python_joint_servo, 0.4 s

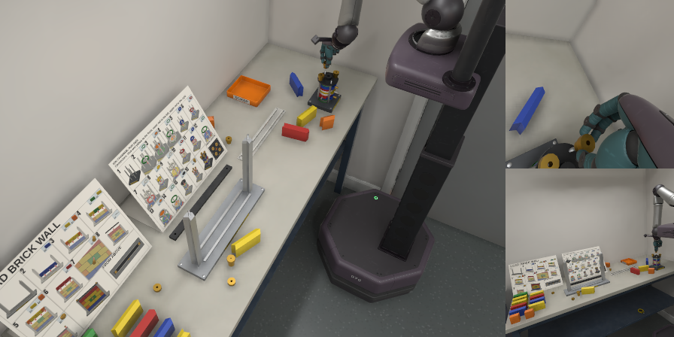R joints 16 63 7 121 41 -44 -4, 432 -121 179, 0 0 -100, 63 -78 0, 15, tips 15 31 124, 24 62 125, 6 62 125, -10 43 56, -22 42 51. Torso joints 978. Base. Camera -60 1315 1258, 33 -56 -76, -86 -51 0
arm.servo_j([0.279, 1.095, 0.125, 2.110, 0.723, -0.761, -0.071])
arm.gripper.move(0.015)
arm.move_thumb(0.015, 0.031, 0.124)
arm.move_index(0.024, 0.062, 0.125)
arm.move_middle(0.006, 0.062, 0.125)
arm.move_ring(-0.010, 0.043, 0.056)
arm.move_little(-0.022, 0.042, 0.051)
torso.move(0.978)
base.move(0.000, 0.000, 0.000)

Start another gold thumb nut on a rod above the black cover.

arm.servo_j([0.271, 1.135, 0.122, 2.094, 0.712, -0.798, -0.052])
arm.gripper.move(0.000)
arm.move_thumb(0.016, 0.051, 0.118)
arm.move_index(0.023, 0.053, 0.122)
arm.move_middle(0.005, 0.051, 0.121)
arm.move_ring(-0.010, 0.042, 0.056)
